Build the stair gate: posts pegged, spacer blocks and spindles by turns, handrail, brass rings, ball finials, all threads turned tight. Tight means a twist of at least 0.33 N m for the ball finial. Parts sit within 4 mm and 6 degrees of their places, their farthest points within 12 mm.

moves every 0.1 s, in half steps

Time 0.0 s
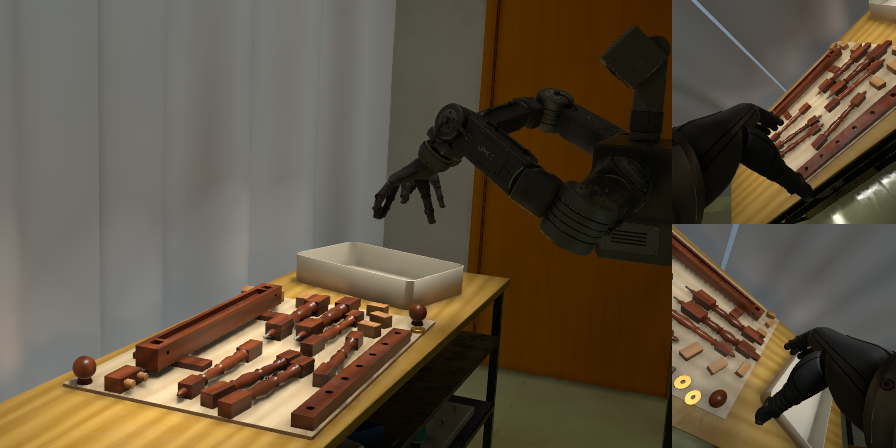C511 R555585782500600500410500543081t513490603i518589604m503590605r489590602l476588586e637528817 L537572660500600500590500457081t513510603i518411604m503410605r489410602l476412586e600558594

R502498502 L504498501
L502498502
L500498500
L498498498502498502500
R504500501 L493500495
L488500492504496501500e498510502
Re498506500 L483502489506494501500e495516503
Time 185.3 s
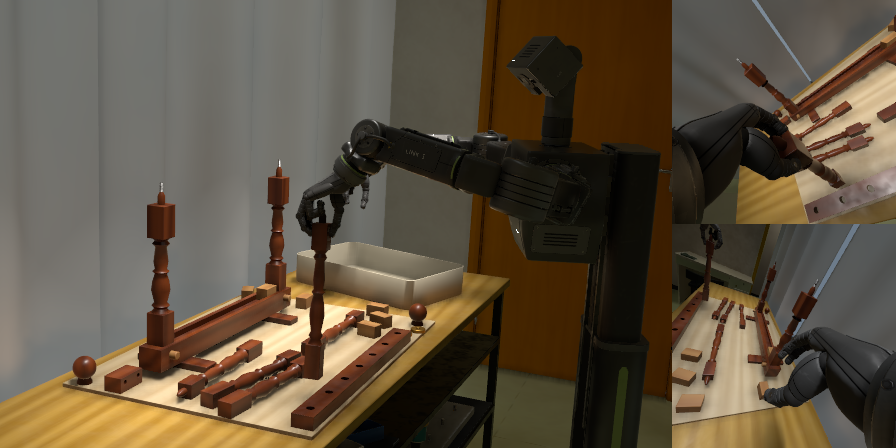C511 R514594825499592460420475445045t513511605i520568606m505568606r492534556l482533550e606559858 L497578657499600500597501474026t513481604i520443605m505443605r491465547l482464543e580549608

L502428500
L502458500
hold
hold
hold
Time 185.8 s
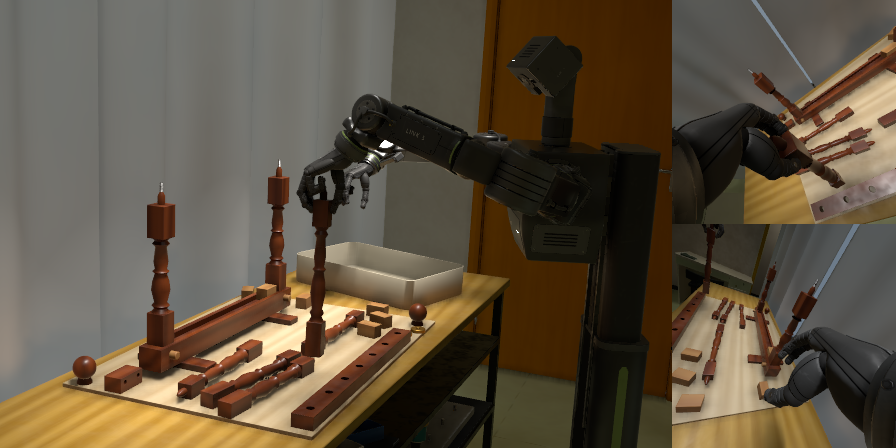C511 R514594825499592460420476445045t513511605i520568606m505568606r492534556l482533550e606559858 L497569657500600500597500474026t513481604i520443605m505443605r491465547l482464543e579546609

hold
B500500496
B500500484
B500501466
B500501450
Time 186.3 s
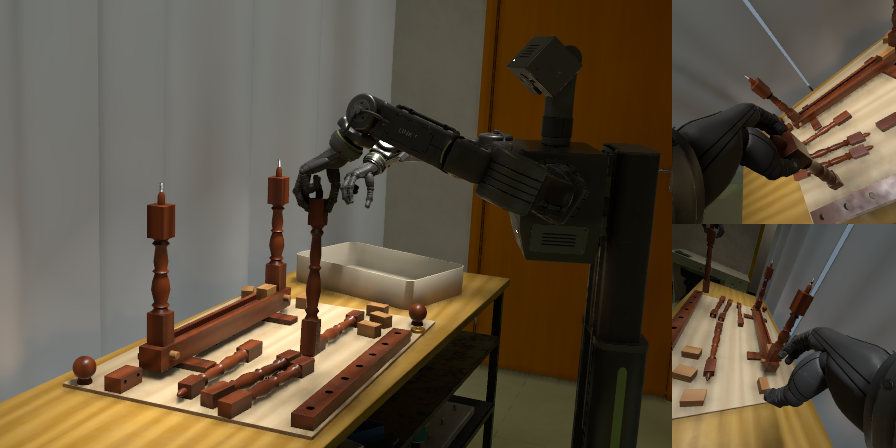C511 R519594830497592461418476449045t513511605i520568606m505568606r492534556l482533550e612559859 L494569663500600500595501470026t513481604i520443605m505443605r491465547l482464543e574546612

B500502439
B500502433
B501502432
B501501437
B500501447
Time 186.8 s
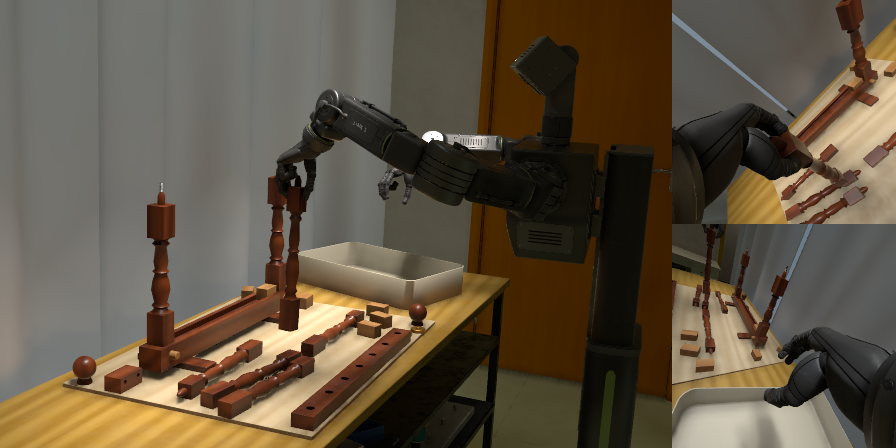C511 R545594853488592462408475469045t513511605i520568606m505568606r492534556l482533550e642559860 L482569697500600500586500449026t513481604i520443605m505443605r491465547l482464543e548546628

B500501462
B500500479
hold
hold
L502498500 B500500500
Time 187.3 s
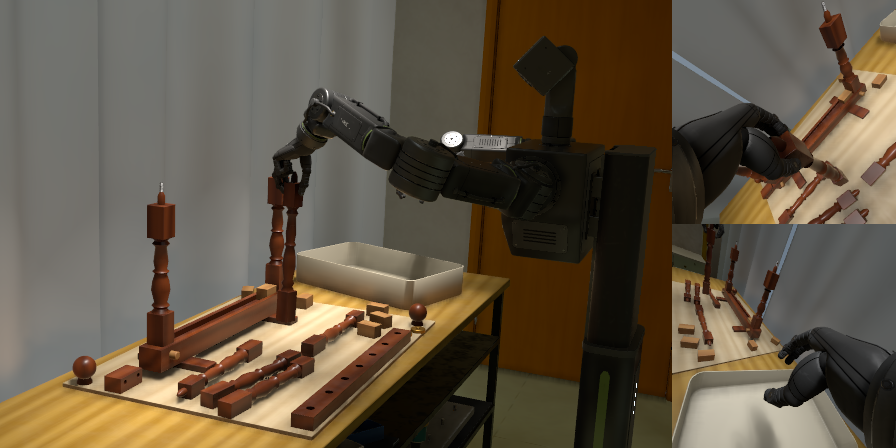C511 R555594859485592463406475476045t513511605i520568606m505568606r492534556l482533550e652559858 L480569708500600500582500442026t513481604i520443605m505443605r491465547l482464543e541546634

L501498506
L502496518500498502500
L502496538503496503500
L503496559503494505500
L504496583504492507500
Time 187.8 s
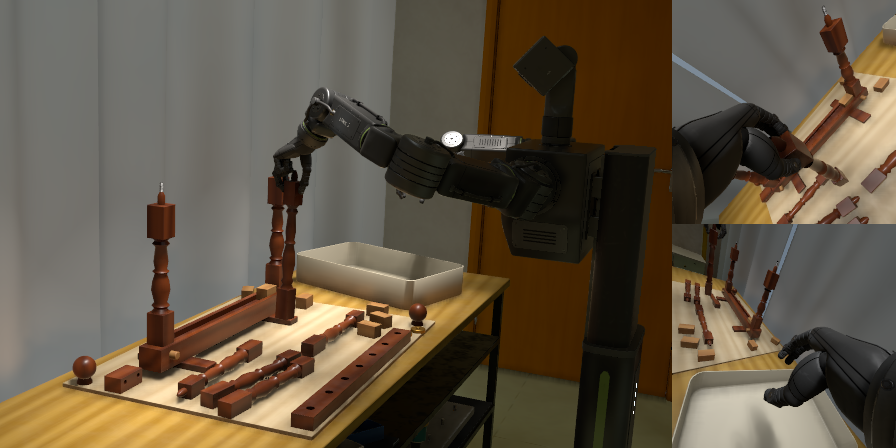C511 R555594859485592463406475476045t513511605i520568606m505568606r492534556l482533550e652559858 L480569713498600501583502444026t513481604i520443605m505443605r491465547l482464543e538545637

L502494604504490509500
L502492622504488509500e454466580
L502492633506488511500e453462594
L501492635506486511500
L496494634507486513500
